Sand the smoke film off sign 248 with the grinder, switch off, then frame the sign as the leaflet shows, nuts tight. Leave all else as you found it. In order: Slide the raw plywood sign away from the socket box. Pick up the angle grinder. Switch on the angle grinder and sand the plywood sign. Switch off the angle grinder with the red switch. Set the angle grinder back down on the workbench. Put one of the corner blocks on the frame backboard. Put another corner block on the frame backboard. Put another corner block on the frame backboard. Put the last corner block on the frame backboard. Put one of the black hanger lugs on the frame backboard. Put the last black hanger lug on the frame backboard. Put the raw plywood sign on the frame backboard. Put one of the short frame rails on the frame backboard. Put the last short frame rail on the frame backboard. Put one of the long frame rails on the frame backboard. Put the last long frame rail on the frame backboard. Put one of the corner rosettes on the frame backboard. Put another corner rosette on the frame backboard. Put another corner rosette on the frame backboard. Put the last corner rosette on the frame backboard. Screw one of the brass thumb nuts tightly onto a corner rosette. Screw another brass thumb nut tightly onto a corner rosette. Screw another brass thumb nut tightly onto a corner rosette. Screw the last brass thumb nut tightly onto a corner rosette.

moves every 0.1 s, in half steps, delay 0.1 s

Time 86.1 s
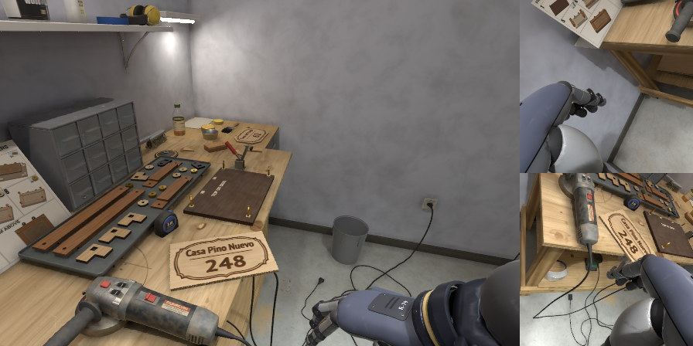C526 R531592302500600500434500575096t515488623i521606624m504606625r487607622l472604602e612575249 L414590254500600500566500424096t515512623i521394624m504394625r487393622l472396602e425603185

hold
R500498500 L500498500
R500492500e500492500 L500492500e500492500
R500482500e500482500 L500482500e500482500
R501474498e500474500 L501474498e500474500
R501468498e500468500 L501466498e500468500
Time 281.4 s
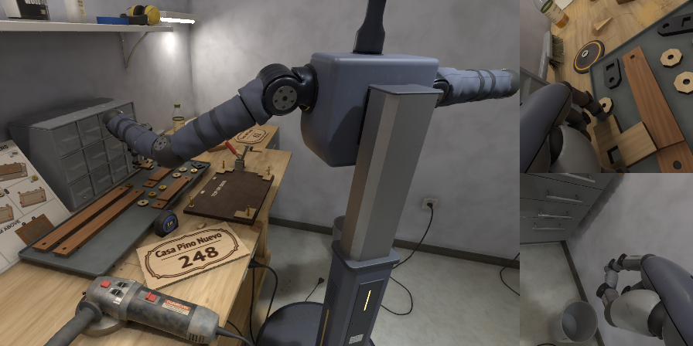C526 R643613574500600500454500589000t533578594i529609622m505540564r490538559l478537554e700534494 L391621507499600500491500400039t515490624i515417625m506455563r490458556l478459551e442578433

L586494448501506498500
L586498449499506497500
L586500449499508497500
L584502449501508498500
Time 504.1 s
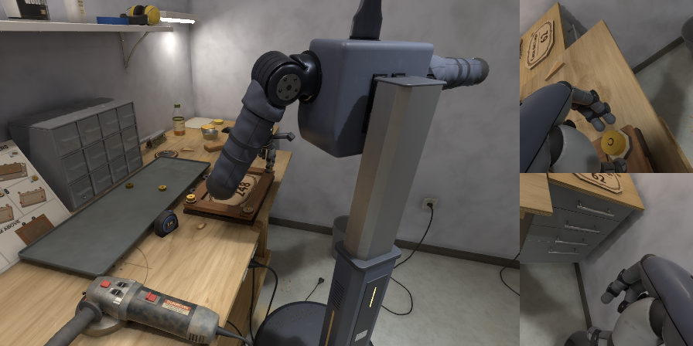C526 R618607586500600500440500580017t515524625i515569626m506544574r491540566l479539560e686527516 L515630528500600500481500402039t515481624i524426625m506426625r490459565l479461559e477602433

L501500498t500488500i500511500m500512500
Li500511500m500512500
L498502499t500489500i500511500m500512500
Lt501498499i499499500m500500499
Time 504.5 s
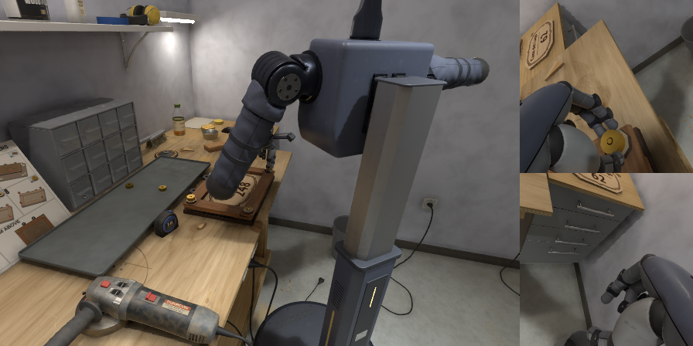C526 R618607586500600500440500580017t515524625i515569626m506544574r491540566l479539560e686527516 L515630527500600500481500402021t515473625i524436625m506436626r490459565l479461559e477602433

Lt502486495i498503498m500504496r500500499l500499498
Lt503474490i498509496m500509494r500500497l501500497
L500500500500506500500t503470488i498513495m499512494l501500497
L501498503500540500500t503472489r500500497l501500497
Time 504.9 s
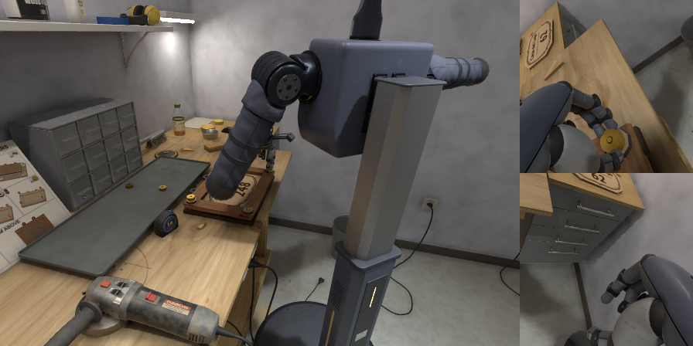C526 R618607586500600500440500580017t515524625i515569626m506544574r491540566l479539560e686527516 L514631527500600500480500402019t515470624i524436625m506437624r490459563l479461557e476602433

L501498503500578500500t503471488i498515495m499514494r500500497
L499498502500592500500l500500498e431452546
L500498500499594497500m500513495r500500497l500500498
L500498500499596497500
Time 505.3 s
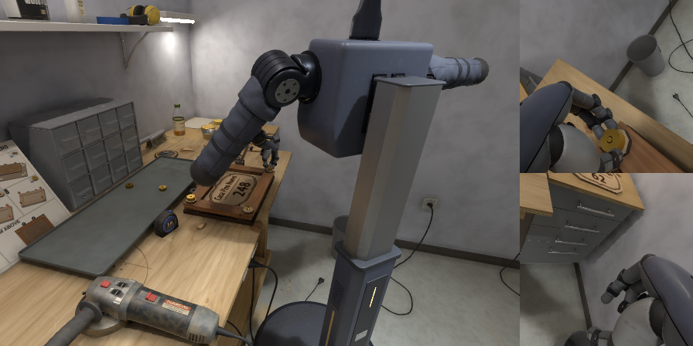C526 R618607586500600500440500580017t515524625i515569626m506544574r491540566l479539560e686527516 L514631527499600500430499428018t515470624i524436625m505438624r490460560l479461555e465594439

L500498500501596498500r500499497l500499498
L500498500500596500500e504476578
L500498500498596499500
L501498498498596499500t502472489i498516495r500499499l500499499
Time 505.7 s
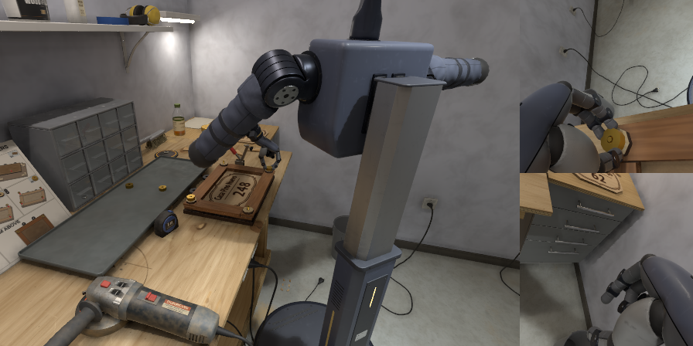C526 R618607586500600500440500580017t515524625i515569626m506544574r491540566l479539560e686527516 L515630528499600500400499494017t515469623i524435625m505438624r490459557l478460552e460587455

L501498498500596500500
L499498497500596500500t501479492i498512496m501510496r500499499l500499499
L499498497500594500500t501481494i498511497m501509497l500499499
L501498498500594500500r499499499e522442578
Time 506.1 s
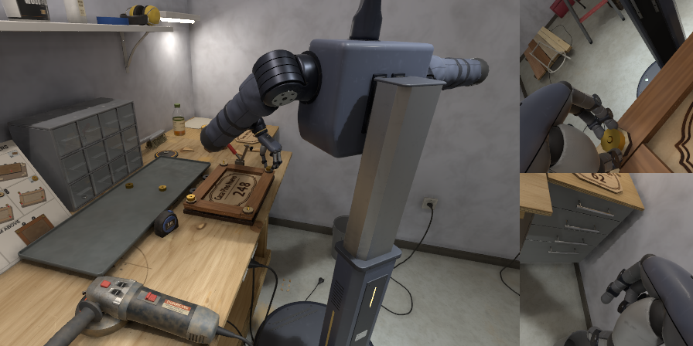C526 R618607586500600500440500580017t515524625i515569626m506544574r491540566l479539560e686527516 L515630528500600500422500563018t515470624i524436625m506437625r490458556l478459551e466581473

L498498499500588500500t501479493m500510496e511422578
L496498499500554500500t500477492i499511496m500509496
L494500498500518500500t501475490i498513495m500510495
Lt501472489i498515494m500512494
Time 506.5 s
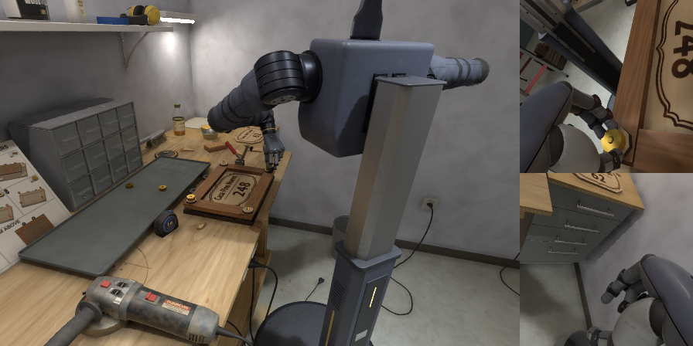C526 R618607586500600500440500580017t515524625i515569626m506544574r491540566l479539560e686527516 L515630528500600500463500593018t516470624i524436625m506438625r489457556l478458551e470569486

L494498498t501471488m499513494
Lt500478492i499512496m500510496e495494502
L496498499499498502500t500492498i499504499m500503499
L496498499499492502500t500501500i500499500m501499500e492488504
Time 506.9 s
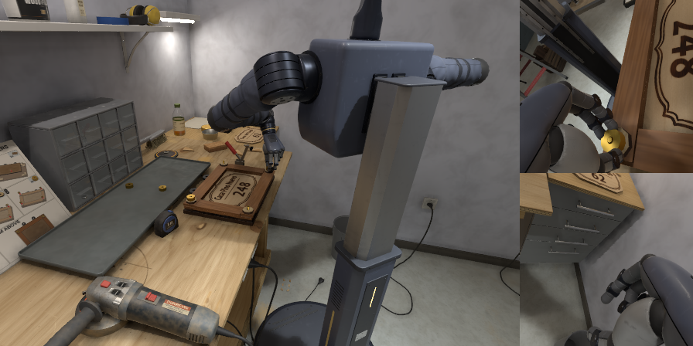C526 R618607586500600500440500580017t515524625i515569626m506544574r491540566l479539560e686527516 L515630528500600500463500593018t515470624i524436625m506438625r489457556l478458551e470568487

L496500499500466500500t500502500i500498500m500498500e473488486
L496500499502438501500t500503500i500497500m500497500
L496500499502426501500t501504500i500496500m500496500
L499500497501422498500t501508500i500493500m500491499r500502504l501502503
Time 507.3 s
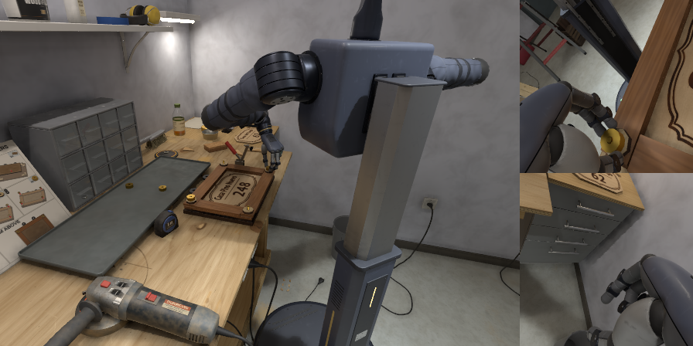C526 R618607586500600500440500580017t515524625i515569626m506544574r491540566l479539560e686527516 L515630527499600500436500577025t515473624i524433625m506434625r489457556l478458551e465567484

L500500500501422498500t500506500m500490499r500501504l500501503
L502500501500430500500m500494500r500502507l501502506
L502500501500458500500m500499500l500501503
Lr500500504l500500502
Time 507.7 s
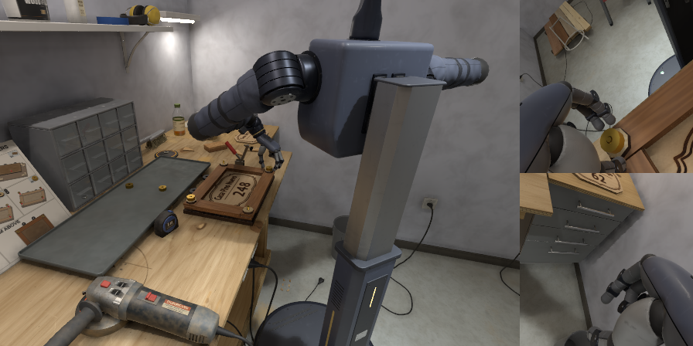C526 R618607586500600500440500580017t515524625i515569626m506544574r491540566l479539560e686527516 L515630527500600499405500532039t515480624i524427625m506425625r490460563l478460556e456572471

L500500500503498499500m500501500r500500502l500500502
Lr500500502
L500500500500500500500
Lt500497500i500503500m500503500r500500502l501501502
Lt500489500i500511500m500511500
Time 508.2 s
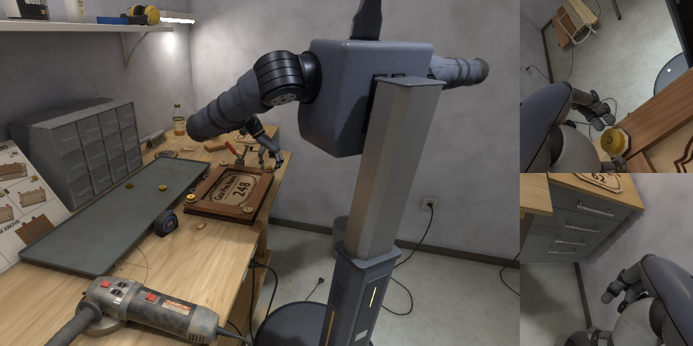C526 R618607586500600500440500580017t515524625i515569626m506544574r491540566l479539560e686527516 L515630527500600500405500532038t515480624i524427625m506426625r490460565l478460558e456572470

Lm500511500
Lt500490500i500511500m500511500
Lt500498499i499501499m500500499r500500499
Lt501485495i498506497m500504497r500500497l500499498
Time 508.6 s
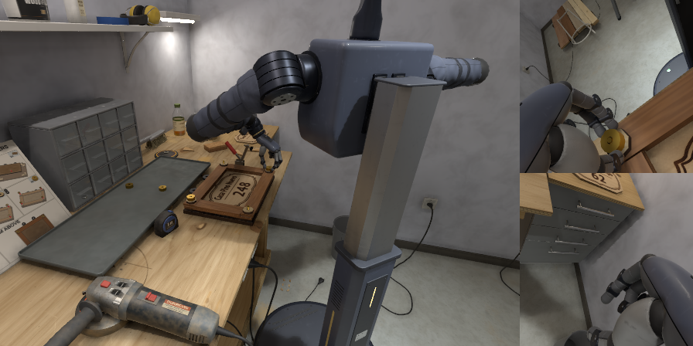C526 R618607586500600500440500580017t515524625i515569626m506544574r491540566l479539560e686527516 L515630527500600500405500532021t515472625i524435626m506436625r490460567l479461560e456572471

Lt503473489i498511495m500509494l501500497
Lt503471488i498514495m499512495r500500497l501499497
Lt504472489i498516495m499513495r500500497l501499497
Lr500500497
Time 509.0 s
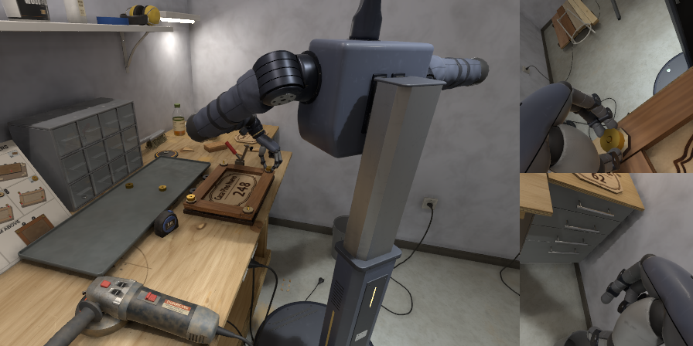C526 R618607586500600500440500580017t515524625i515569626m506544574r491540566l479539560e686527516 L515631528500600500405500532018t515469623i524435625m506436624r490460564l479461557e456572471

Lr500500497l500500498
Lr500499497l500500498
hold
L501498498500504500500t504472488r500499497l500499498
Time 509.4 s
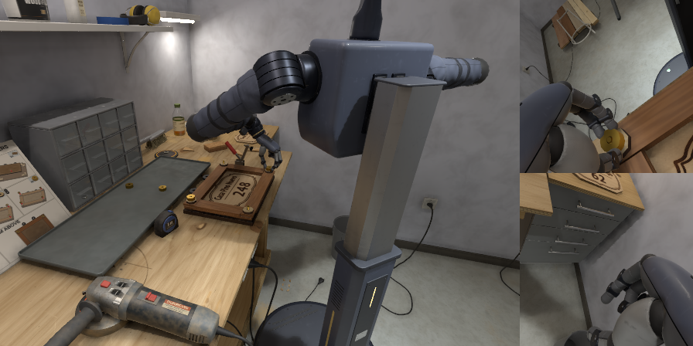C526 R618607586500600500440500580017t515524625i515569626m506544574r491540566l479539560e686527516 L515630527500600500405500532018t514470624i524436625m505437624r490459560l479460554e456572471

L501498498500532500500
L500498500500562500500
L501498498500574500500r500499498l500499499
L501498498500576500500
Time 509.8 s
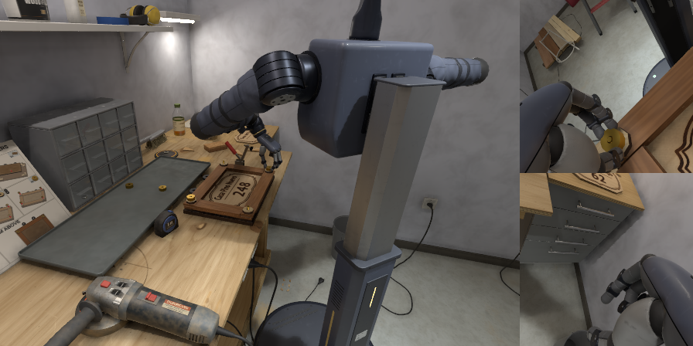C526 R618607586500600500440500580017t515524625i515569626m506544574r491540566l479539560e686527516 L515630528500600500415500553018t517469623i523435625m505438624r490459557l478459552e460571476

L499498497500576500500
L497498497499570502500t496473489i498518494m501509496r500499499
L497498497499544502500
L495498496t493473489
